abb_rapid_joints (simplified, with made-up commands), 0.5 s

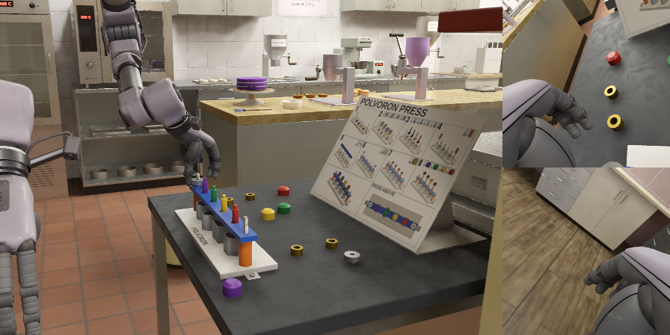R joints 39 -20 31 147 38 -152, 620 58 124, 0 0 -100, 100 0 0, 96, tips 15 -12 123, 26 105 124, 5 106 125, -16 106 122, -40 102 103. L joints -42 9 106 -21 -89 135, 66 412 84, 0 0 -100, 58 -82 0, 66, tips 11 -5 124, 24 -86 125, 5 -86 125, -11 -40 66, -27 -38 59. Torso joints 725. Base. Camera 1143 117 397, -90 35 -25, 37 93 0
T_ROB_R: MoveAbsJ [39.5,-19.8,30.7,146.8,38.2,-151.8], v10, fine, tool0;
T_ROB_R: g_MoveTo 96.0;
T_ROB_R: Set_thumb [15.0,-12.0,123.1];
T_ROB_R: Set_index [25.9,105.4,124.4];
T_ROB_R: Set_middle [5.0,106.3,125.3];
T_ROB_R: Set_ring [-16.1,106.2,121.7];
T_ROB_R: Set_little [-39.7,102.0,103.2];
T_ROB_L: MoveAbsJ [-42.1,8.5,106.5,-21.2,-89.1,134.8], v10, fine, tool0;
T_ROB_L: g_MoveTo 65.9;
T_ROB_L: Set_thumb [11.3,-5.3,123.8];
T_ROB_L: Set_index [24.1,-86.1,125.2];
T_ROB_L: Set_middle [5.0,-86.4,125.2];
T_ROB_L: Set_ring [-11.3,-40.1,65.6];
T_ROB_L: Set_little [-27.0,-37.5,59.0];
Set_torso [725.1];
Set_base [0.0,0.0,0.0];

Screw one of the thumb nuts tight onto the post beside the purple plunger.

T_ROB_R: MoveAbsJ [39.9,-19.9,29.9,146.5,37.9,-151.3], v10, fine, tool0;
T_ROB_L: MoveAbsJ [-43.6,11.3,106.6,-18.9,-88.4,136.4], v30, fine, tool0;
T_ROB_L: g_MoveTo 53.4;
T_ROB_L: Set_thumb [17.9,-16.1,124.8];
T_ROB_L: Set_index [23.9,-86.2,125.2];
T_ROB_L: Set_middle [5.0,-86.1,124.7];
T_ROB_L: Set_ring [-11.5,-40.0,65.2];
T_ROB_L: Set_little [-27.3,-37.5,59.1];
Set_base [0.0,0.1,0.0];
